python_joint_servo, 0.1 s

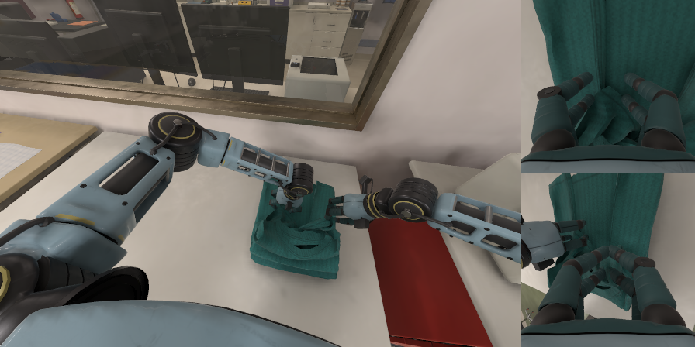R joints 89 64 -106 125 -99 47 -29, 428 -128 172, 21 44 -87, 6 -90 -44, 0, tips 19 -3 131, 19 5 132, -19 7 130, -19 -10 130. L joints 88 10 -115 88 -105 71 -2, 468 20 88, 20 13 -97, 7 -99 -12, 41, tips 18 29 131, 19 -29 131, -19 -29 131, -19 29 131. Torso joints 717. Base. Head 15 50. Camera 128 19 662, 62 17 -77, 26 -97 0
right.servo_j([1.549, 1.112, -1.853, 2.173, -1.736, 0.820, -0.505])
right.gripper.move(0.000)
right.move_thumb(0.019, -0.003, 0.131)
right.move_index(0.019, 0.005, 0.132)
right.move_middle(-0.019, 0.007, 0.130)
right.move_ring(-0.019, -0.010, 0.130)
left.servo_j([1.536, 0.170, -2.004, 1.542, -1.830, 1.234, -0.039])
left.gripper.move(0.041)
left.move_thumb(0.018, 0.029, 0.131)
left.move_index(0.019, -0.029, 0.131)
left.move_middle(-0.019, -0.029, 0.131)
left.move_ring(-0.019, 0.029, 0.131)
torso.move(0.717)
base.move(0.000, 0.000, 0.000)
head.move(0.262, 0.873)

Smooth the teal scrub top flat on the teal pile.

right.servo_j([1.549, 1.113, -1.853, 2.173, -1.735, 0.820, -0.505])
right.move_thumb(0.019, 0.028, 0.106)
right.move_index(0.019, -0.041, 0.087)
right.move_middle(-0.019, -0.035, 0.092)
right.move_ring(-0.019, 0.034, 0.093)
left.servo_j([1.532, 0.161, -2.004, 1.533, -1.831, 1.233, -0.040])
left.gripper.move(0.042)
left.move_thumb(0.018, 0.028, 0.131)
head.move(0.260, 0.872)
